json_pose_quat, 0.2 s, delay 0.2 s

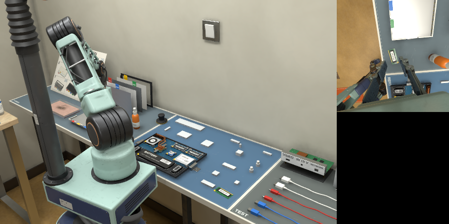R 404 379 858, 0 -1 -100, 100 0 0, 44. Base. Camera -665 -659 1655, 75 49 -45, 52 -85 -6
{"arm": {"position": [0.404, 0.379, 0.858], "rotation": [0.005, 0.708, 0.706, -0.002], "gripper": 0.044}, "base": [0.000, 0.000, 0.000]}

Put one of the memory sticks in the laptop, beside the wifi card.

{"arm": {"position": [0.405, 0.387, 0.838], "rotation": [0.004, 0.706, 0.708, 0.002]}}
